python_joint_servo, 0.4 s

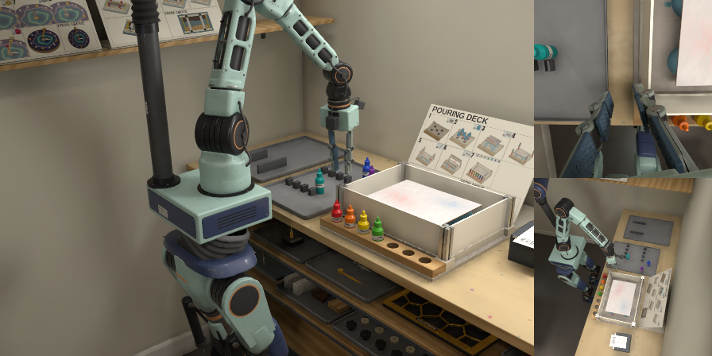R joints -28 16 -35 126 17 38 -35, 420 -22 1023, 7 1 -100, 27 -96 1, 32. Torso joints 429. Base. Camera -726 -1227 1647, 55 75 -37, 80 -60 -4
arm.servo_j([-0.482, 0.279, -0.612, 2.198, 0.293, 0.662, -0.603])
arm.gripper.move(0.032)
torso.move(0.429)
base.move(0.000, 0.000, 0.000)

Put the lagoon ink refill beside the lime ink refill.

arm.servo_j([-0.624, 0.394, -0.535, 2.036, 0.302, 0.748, -0.359])
